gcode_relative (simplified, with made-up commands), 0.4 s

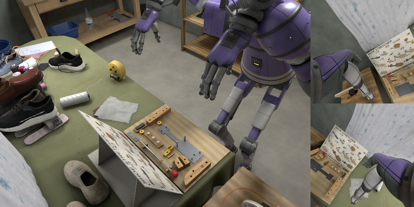R 451 -300 1128, 0 0 -100, 100 0 0, 96, tips 15 -12 123, 21 106 124, 4 106 125, -13 107 122. L 568 98 1206, 0 0 -100, -100 0 0, 96, tips 15 12 123, 21 -106 124, 4 -106 125, -13 -107 122. Base. Camera 1015 348 1595, -48 -55 -68, -70 71 -8

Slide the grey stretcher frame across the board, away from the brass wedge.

M100 (base) 21.5 -18.5 2.4
